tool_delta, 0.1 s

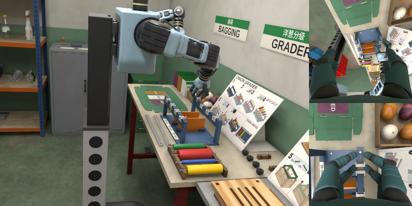R 289 481 1462, -6 91 40, 98 -3 21, 14, tips 19 -15 131, 19 15 131, -19 16 131, -19 -16 131. L 148 259 1579, 0 92 -39, 100 0 -1, 112, tips 19 66 131, 19 -66 131, -19 -66 131, -19 66 131. Base. Camera 620, 3 35 94, 100 -10 0

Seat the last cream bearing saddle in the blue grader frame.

R496500508502500501501t500501500i500500500m500486494r500516494 L500500500 B500500500
